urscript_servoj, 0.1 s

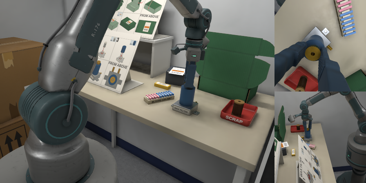R joints 11 26 95 0 59 51, 579 -101 121, -1 1 -100, 88 47 0, 32. Torso joints 117. Camera -201 -416 432, 74 54 -41, 60 -80 3
servoj([0.1856, 0.4567, 1.6536, 0.0085, 1.0359, 0.8948])
rq_move(164)
set_torso([0.117])

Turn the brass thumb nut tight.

servoj([0.1863, 0.4604, 1.6485, -0.0039, 1.0356, 1.1236])
rq_move(255)
